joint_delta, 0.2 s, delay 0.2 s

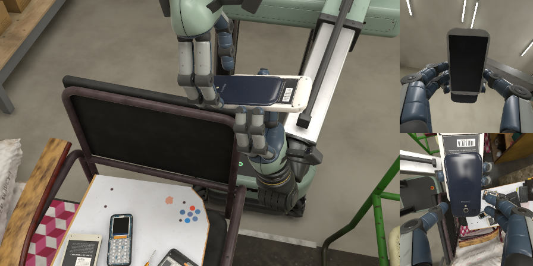R joints 0 114 208 17 -110 16, 637 -100 386, 6 27 -96, 99 -16 2, 65, tips 0 -42 145, 12 41 147, -12 41 146. L joints -14 70 237 163 -107 -10, 643 -43 369, -2 -28 96, -99 16 2, 58, tips 0 38 145, 12 -37 146, -12 -37 146. Torso joints 553. Camera 1014 -54 739, -61 -12 -78, -19 98 0

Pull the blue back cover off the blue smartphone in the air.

R503488494498509493501t500500500i500501500m500501500 L500500500500500500485t500471492i500523495m500523495
